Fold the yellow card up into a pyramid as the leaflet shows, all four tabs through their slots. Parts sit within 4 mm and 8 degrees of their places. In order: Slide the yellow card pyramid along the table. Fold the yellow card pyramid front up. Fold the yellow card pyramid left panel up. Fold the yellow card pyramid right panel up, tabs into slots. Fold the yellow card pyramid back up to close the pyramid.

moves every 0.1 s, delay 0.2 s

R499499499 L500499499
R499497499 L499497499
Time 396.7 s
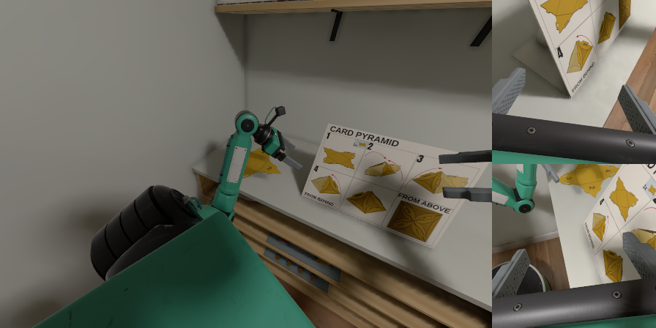C541 R605563313436554554562496578110e632594213 L546592364582557493495495400110e474644336 E551540

R499493499e500494501 L499493499e501494500
R500488498e500489500 L499488499e500488499
R500483498e499483500 L500482499e500483499
R499478498e500480501 L500478498e500479501
R499473499e500476502 L500473499e502476504
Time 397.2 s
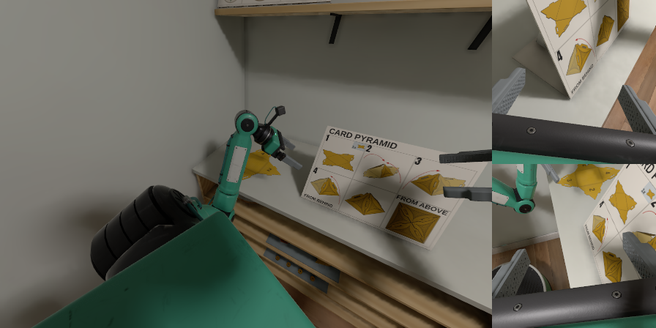C541 R605563312436555554562496578110e632594213 L546592364582557493495495400110e474645336 E551540

R499472499e500475503 L499472499e503476504
R500475499e500477502 L499475499e502477502
R500478499e500479501 L499478499e501479500
R499479499e500479500 L500478499e501479500
R499479498e499480500 L500479499e500480499
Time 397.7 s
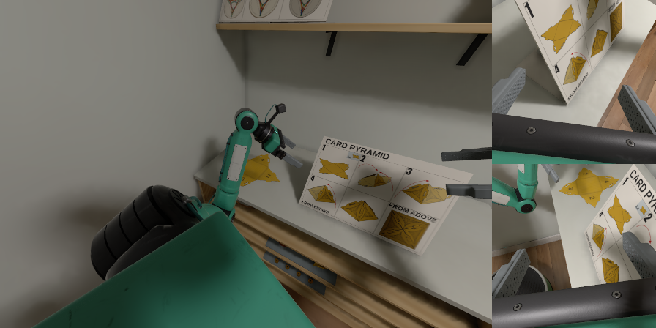C541 R605561313436555554562496578110e632593214 L546590364582557493495495400110e474644337 E551540

R499479498e499480501 L500479498e500479499
R500478499e499479501 L499478498e500479500
R500478499e500479501 L499478499e500479500
R499479499e500479501 L499478499e501479500
R499478498e500479501 L500478499e501479500
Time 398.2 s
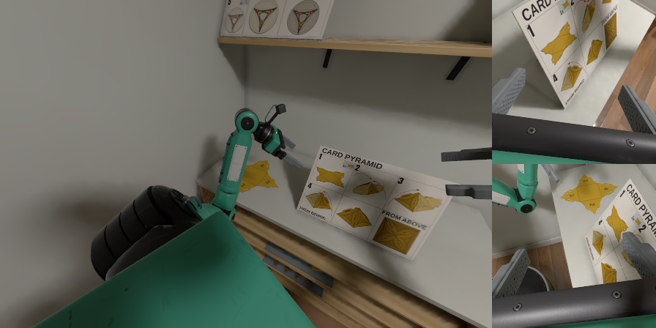C541 R605561313436555554562496578110e632594214 L546590364582557493495495400110e474644337 E551540

R499478498e500479501 L500478499e501479500
R500479498e500480501 L499479499e500479499
R500479499e499479501 L499478498e500479499
R499477499e500478501 L500477498e500478500
R499477499e500478501 L500477499e501478500
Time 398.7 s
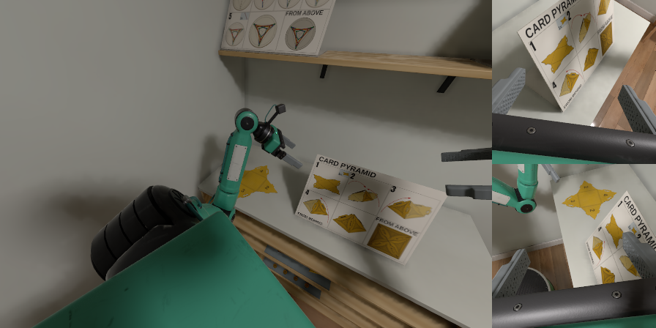C541 R605562312436555554562496578110e632594214 L546591364582557493495495400110e474644337 E551540

R499478498e500479501 L499478499e500479499
R500481498e499481500 L499481499e499480497
R499487498e499485499 L499487499e498485495
R499493499 L500492499e499492497
hold
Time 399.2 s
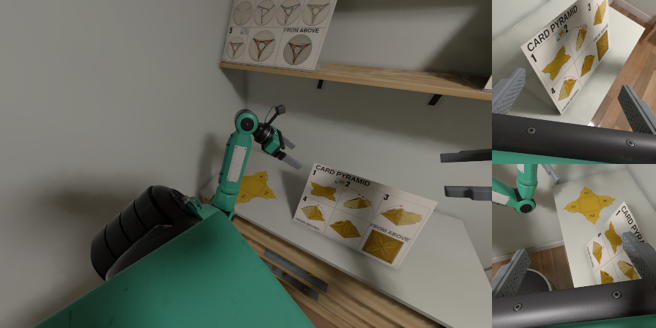C541 R605563312436555554562496578110e632594213 L546592364582557493495495400110e474644336 E551540

R500498499
L499499499
hold
L499498498
R500501497500502500500 L502500496e496500502
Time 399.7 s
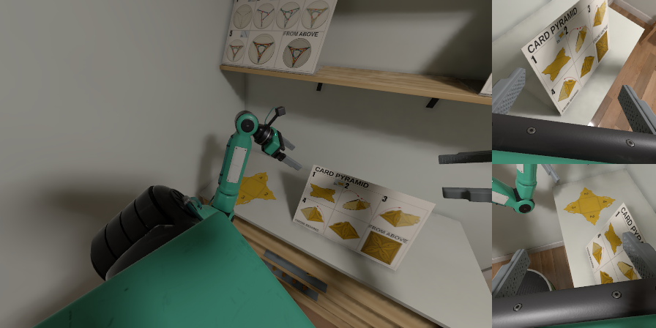C541 R605563313436555554562496578110e632594213 L546593364582557493495494400110e473644335 E551540

R503506495498507500500 L506505492501500501500e487499503
R506511492496512500500 L510510488501500502500e486501500
R508514489496515500500 L514513484501500503500e494503495
R509517487495517500500 L517515482501501503500
R509517487495518500500 L518516481501501503500
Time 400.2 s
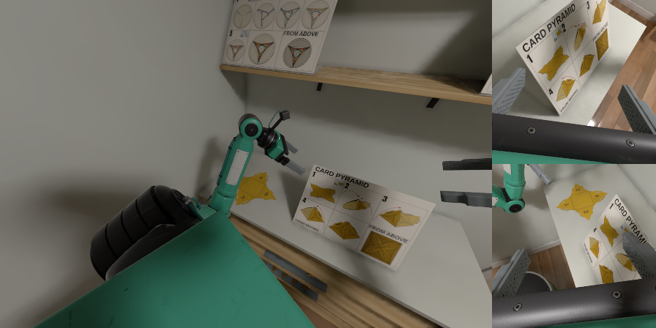C541 R607567311442557559571499570110e633595209 L549596361581559493495495400110e469644336 E551540

R509517488495518500500 L517517482500500503500
R509517488494518500500 L516516483500500503500
R509517488494518500500 L516516483501501503500
R509517488495518500500 L516516482501501503500
R509517487495518500500 L516517482501500503500e511508485
